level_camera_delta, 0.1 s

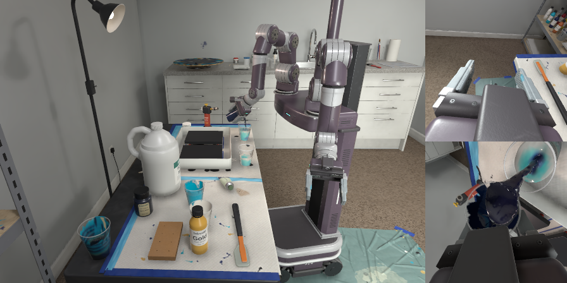R 104 504 1486, -48 70 52, 25 68 -69, 63. L 325 498 698, -25 47 -85, -96 0 28, 86. Base. Camera 648, -1 41 91, 100 2 0

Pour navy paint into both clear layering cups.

R500500499500499499498
